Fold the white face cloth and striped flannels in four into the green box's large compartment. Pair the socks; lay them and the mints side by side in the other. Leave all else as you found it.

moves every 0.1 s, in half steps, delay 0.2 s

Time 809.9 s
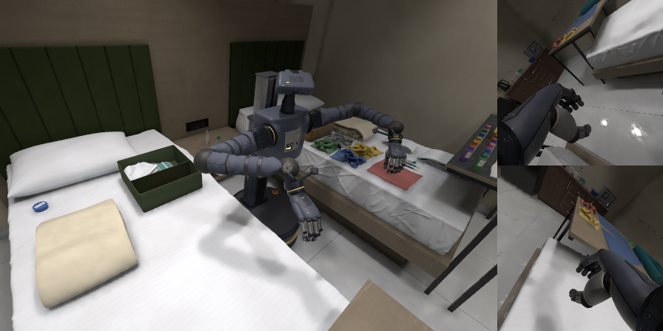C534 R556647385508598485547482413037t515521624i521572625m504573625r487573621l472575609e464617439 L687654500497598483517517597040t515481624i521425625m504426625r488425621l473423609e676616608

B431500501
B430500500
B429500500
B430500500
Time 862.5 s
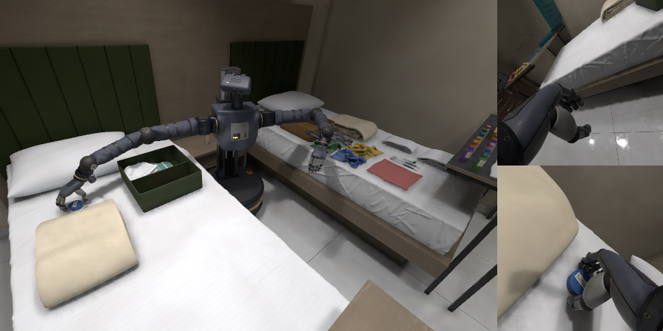C534 R305706456497600497426495433063t515509624i521589626m504585625r488587622l472586609e369651541 L602679528492598485546517587040t515481624i521425625m504426625r488425621l473423609e625640634

Rt500504500i500497500m500495500r500495500l500495500
Rt500504500i500497500m500495500r500495500
Rt500499500i500497500m500500499r500495500l500496500
Ri500496500r500495500l500495500
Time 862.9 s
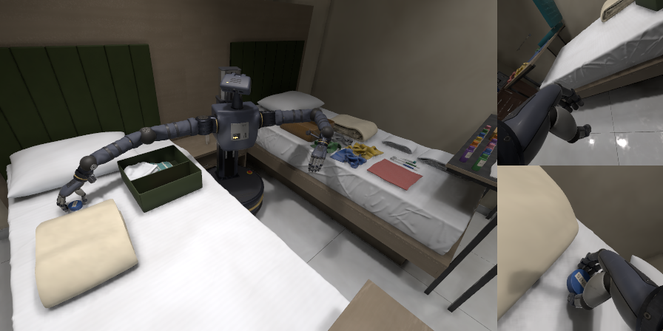C534 R305706456497600497426495433055t515513624i521586626m504580626r488583622l472581609e369651541 L602679528492598485546517587040t515481624i521425625m504426625r488425621l473423609e625640634

Rr500495500l500495500
Ri500496499r500494500l500495500
Ri500495500m500500501r500494500l500495500
Ri500495500r500494500l500495500
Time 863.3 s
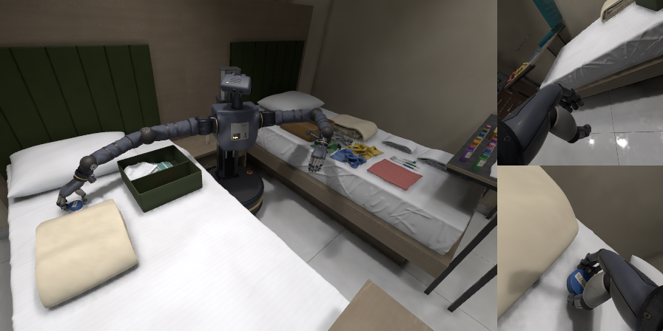C534 R305706456497600497426495433054t516512624i521581626m504581625r488576622l472574609e369651541 L602679528492598485546517587040t515481624i521425625m504426625r488425621l473423609e625640634

Ri500495500r500494500l500495500
Ri500494500r500500499l500495500
Ri500494500l500495500
Rt500507500i500499500m500498500l500507500
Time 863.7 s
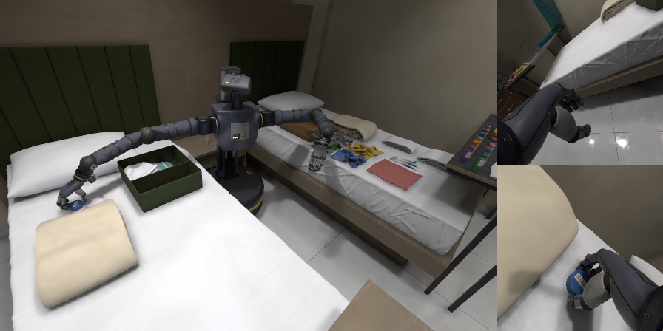C534 R305706456497600497426495433053t516511624i521576626m504581626r487570622l472569609e369651541 L602679528492598484546517587040t515481624i521425625m504426625r488425621l473423609e625640634

Rt500514499i500496499m500496499
Rt501521497i500493498m500495498r500499500
Ri500490498m500496499
Rt501519497i499488498m500494499r500497500l500499500
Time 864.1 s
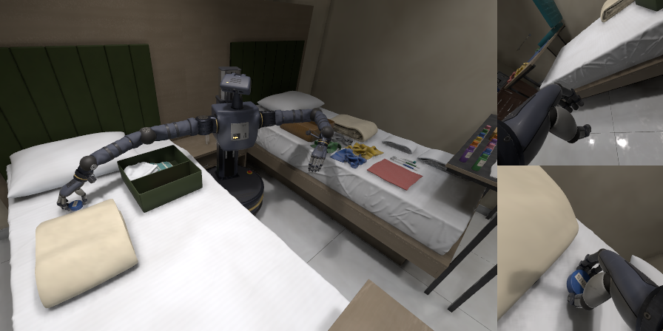C534 R305706456497600497426495433050t516513624i521575626m504579626r487572621l472571609e369651541 L602679528492598485546517587040t515481624i521425625m504426625r488425621l473423609e625640634

Ri499487498
hold
Rr501497499
hold
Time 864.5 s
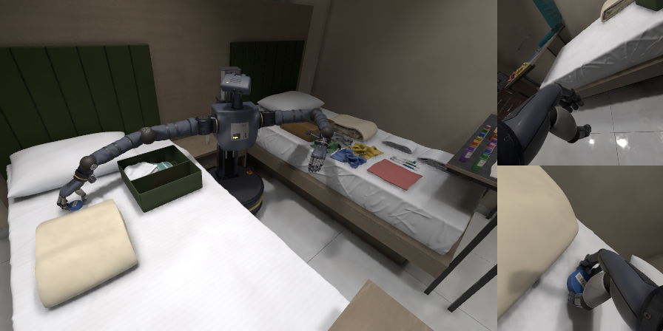C534 R305706456497600497426495433047t516515624i521575626m504578625r487572622l472573609e369651541 L602679528492598485546517587040t515481624i521425625m504426625r488425621l473423609e625640634

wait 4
R500496500 L500496500
R500484500e502482499 L500484500e500484500
R500468500e502464499 L500468500e500468500
R501454502t499518497e500454500 L501456502e500456500
